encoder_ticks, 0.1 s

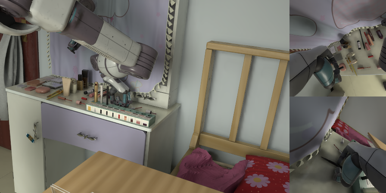R joints 83 19 -86 79 47 -112 152, 714 -89 -1, 0 0 -100, -4 -100 0, 6, tips 24 40 134, 27 77 135, 8 54 93. L joints 118 38 -106 95 83 -101 76, 674 213 247, -62 16 -77, -71 -52 47, 0, tips 25 -47 134, 27 -68 136, 9 -55 79. Torso joints 487. Base. Camera -440 -879 551, 82 46 -33, 51 -86 8
2993,2266,1064,2946,2587,772,3774,6,24,40,134,27,77,135,8,54,93,3394,2475,837,3134,2993,896,2917,0,25,-47,134,27,-68,136,9,-55,79,487,0,0,2048

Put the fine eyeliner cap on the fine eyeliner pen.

2993,2266,1064,2946,2587,772,3774,3,24,44,134,27,75,136,8,54,93,3394,2475,837,3133,2993,896,2916,0,26,-55,130,29,-59,130,9,-55,79,487,0,0,2048
